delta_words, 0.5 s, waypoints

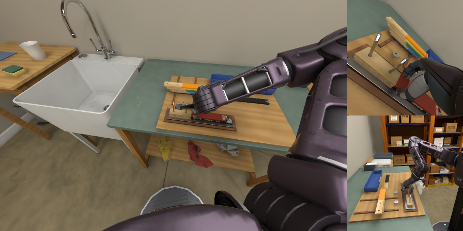R 95 407 333, 0 100 0, 17 0 99, 29, tips 12 18 104, 20 60 105, 5 60 105, -8 33 53, -18 33 48. Base. Camera 1304, 0 79 62, 100 0 0

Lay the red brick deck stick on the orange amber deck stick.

R up 6 close 15t501517495i499490498m500491497r500500496l500501496 B500500500
